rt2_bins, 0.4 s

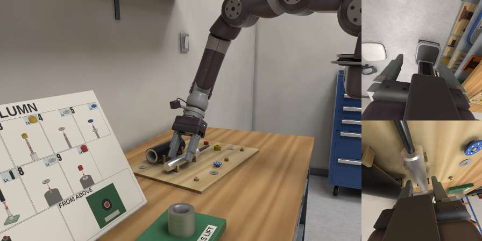R 82 -645 43, 56 -8 -82, 16 99 1, 51. L 381 157 232, 0 0 -100, 0 -100 0, 94. Base. Camera 879 -250 356, -88 -43 -22, -44 90 -2

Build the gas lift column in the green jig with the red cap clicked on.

0 128 128 123 128 128 128 117 128 128 128 128 128 128 0 128 128 128
